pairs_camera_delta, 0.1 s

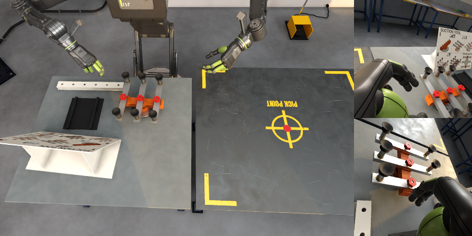R -391 -231 989, 2 45 89, 83 49 -27, 59, tips 15 10 124, 24 84 125, 6 84 126, -10 40 66, -22 39 60. L 128 -236 869, -79 12 60, 21 -87 44, 44, tips 15 -17 124, 24 -76 125, 7 -76 125, -10 -40 66, -21 -39 60. Base. Camera 965, -3 -45 -89

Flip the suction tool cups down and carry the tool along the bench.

R: position x=+1 y=-4 z=+0 rotation rx=-0.2 ry=-0.1 rz=+0.0 grip=+1 thumb thumb_x=+0 thumb_y=+0 thumb_z=+0 index index_x=+0 index_y=+0 index_z=+0 middle middle_x=+0 middle_y=+0 middle_z=+0 ring ring_x=+0 ring_y=+0 ring_z=+0 little little_x=+0 little_y=+0 little_z=+0 | L: position x=+1 y=-4 z=+1 rotation rx=-0.2 ry=-0.1 rz=+0.0 grip=-1 thumb thumb_x=+0 thumb_y=-1 thumb_z=+0 index index_x=+0 index_y=+0 index_z=+0 middle middle_x=+0 middle_y=+0 middle_z=+0 ring ring_x=+0 ring_y=+0 ring_z=+0 little little_x=+0 little_y=+0 little_z=+0 | base forward=+10 left=-3 turn_left=+0.0
